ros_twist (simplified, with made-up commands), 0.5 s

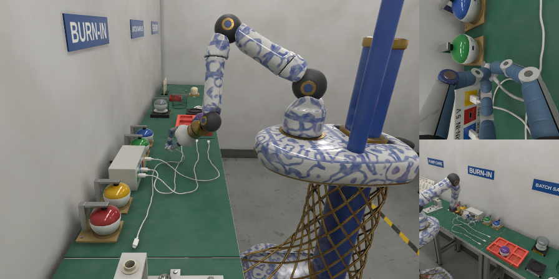R 543 -131 78, 62 -53 -58, -44 39 -81, 6, tips 0 -6 141, 13 2 145, -13 2 145. Base. Camera 441 946 535, -5 -93 -37, -100 4 4

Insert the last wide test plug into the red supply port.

twist: {linear: {x: 0.004, y: 0.132, z: -0.003}, angular: {x: 0.00, y: -0.02, z: 0.69}}
gripper: {position: 0.000}
thumb: {thumb_x: 0.000, thumb_y: 0.000, thumb_z: 0.000}
index: {index_x: 0.000, index_y: 0.000, index_z: 0.000}
middle: {middle_x: 0.000, middle_y: 0.000, middle_z: 0.000}
cmd_vel: {linear: {x: 0.000, y: 0.000}, angular: {z: 0.000}}
